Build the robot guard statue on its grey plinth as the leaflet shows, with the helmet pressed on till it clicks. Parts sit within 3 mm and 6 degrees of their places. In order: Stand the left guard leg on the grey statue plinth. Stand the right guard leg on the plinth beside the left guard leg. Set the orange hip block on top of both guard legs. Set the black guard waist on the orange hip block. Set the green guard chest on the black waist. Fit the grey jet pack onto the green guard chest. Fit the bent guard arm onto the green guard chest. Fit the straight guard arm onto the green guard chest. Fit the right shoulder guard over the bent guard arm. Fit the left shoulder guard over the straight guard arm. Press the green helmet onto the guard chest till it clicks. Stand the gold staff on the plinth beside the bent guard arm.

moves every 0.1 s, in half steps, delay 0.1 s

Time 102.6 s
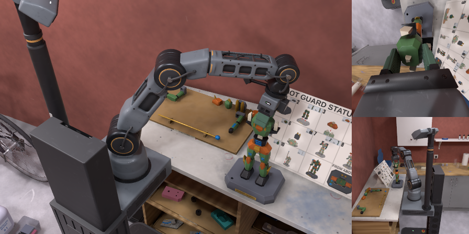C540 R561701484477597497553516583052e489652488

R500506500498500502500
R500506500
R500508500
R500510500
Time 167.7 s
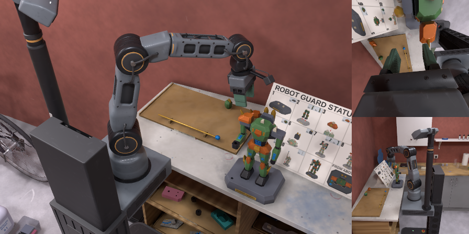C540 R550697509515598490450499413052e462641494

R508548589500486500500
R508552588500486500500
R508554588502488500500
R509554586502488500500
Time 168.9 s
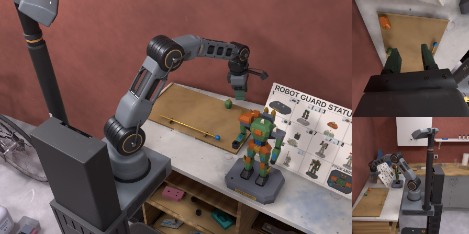C540 R558734564515599494471499404048e488659521

R544568552
R550570543
R553570538
R553568531
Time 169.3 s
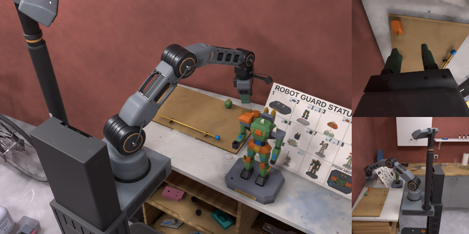C540 R568749575515599494471499404048e498676530

R542558523502502498500
R530548514
R519534506
R510522502
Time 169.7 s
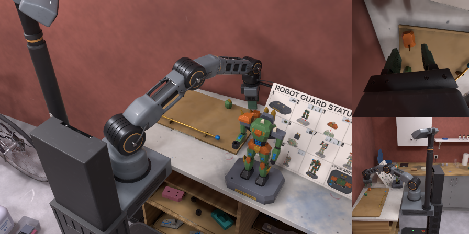C540 R576761580515599495470499405048e504689534

R504510499
hold
hold
hold
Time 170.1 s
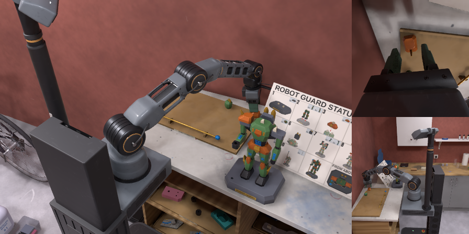C540 R577763580515599495470500405048e504690534

hold
R500506502498500498500
R502514502
R502524500
R502532498
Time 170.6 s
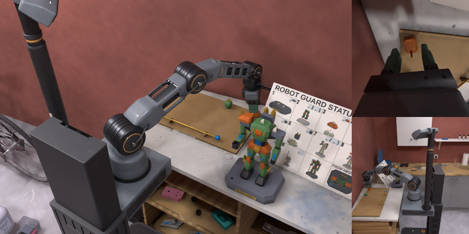C540 R577766580516598494470500405048e505692534

R502538498
R502534500
R502524500
R502514500
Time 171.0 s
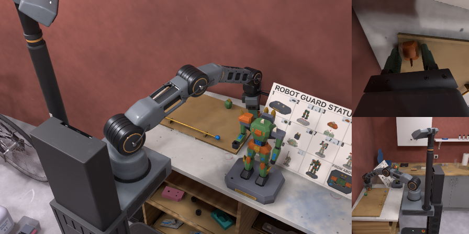C540 R578773580516598494470499405048e506696535

hold
hold
R500500498500500500476
hold
R500500500
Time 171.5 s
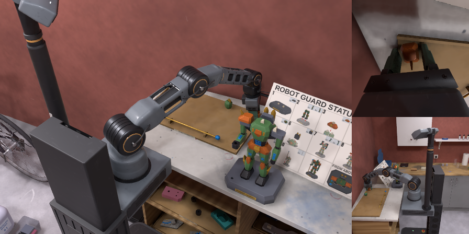C540 R578774580517598494470500405048e506696535

hold
hold
hold
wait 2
R500490500
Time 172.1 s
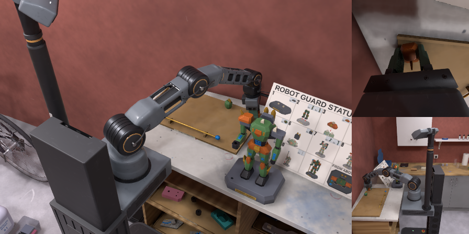C540 R578774580517598494470500405035e506696535

R500476500
R500454500500502498500
R498436498500508498500
R483432494504526501500
